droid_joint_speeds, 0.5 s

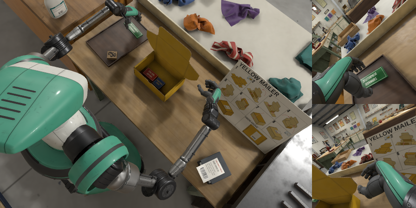R joints 24 37 -11 90 74 -44 36, 608 -217 183, 23 85 -47, 96 -26 0, 29, tips 15 25 124, 22 69 125, 4 69 125, -12 68 121, -28 70 109. L joints 48 34 -27 61 44 -59 -1, 654 345 72, 0 -1 -100, -100 8 0, 66, tips 15 -6 124, 21 -88 125, 4 -87 125, -13 -88 121, -27 -90 109. Torso joints 310. Base. Camera 82 -346 1183, 27 20 -94, 71 -70 5

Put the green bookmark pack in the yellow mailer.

[0.00, 0.00, 0.00, 0.01, 0.00, 0.00, 0.00, 0.70, 0.000, 0.000, 0.000, 0.000, 0.000, 0.000, 0.000, 0.000, 0.000, 0.000, 0.000, 0.000, 0.000, 0.000, 0.000, -0.03, -0.12, -0.02, -0.30, 0.00, 0.26, -0.14, 0.39, 0.000, -0.010, 0.000, 0.000, 0.012, 0.000, 0.000, 0.010, 0.000, 0.000, 0.010, 0.000, 0.000, 0.009, 0.001, 0.000, 0.000, 0.000, 0.000]
